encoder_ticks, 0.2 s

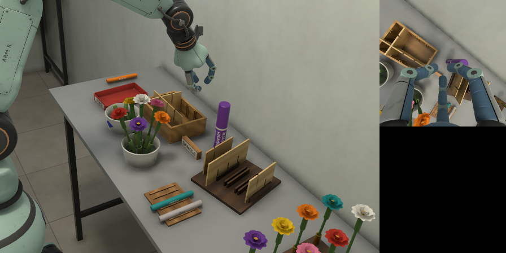R joints 16 7 102 14 35 70, 527 -123 1021, 45 -3 -89, -9 -100 -2, 22, tips 0 -19 147, 16 10 147, -17 10 147. Torso joints 190. Base. Camera -301 -831 1600, 62 55 -56, 70 -71 8
2231,2128,3209,2210,2449,2849,22,0,-19,147,16,10,147,-17,10,147,190,0,0,2048

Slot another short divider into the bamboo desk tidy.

2328,2162,3171,2289,2497,2680,23,0,-19,147,16,10,147,-16,10,147,190,0,0,2048
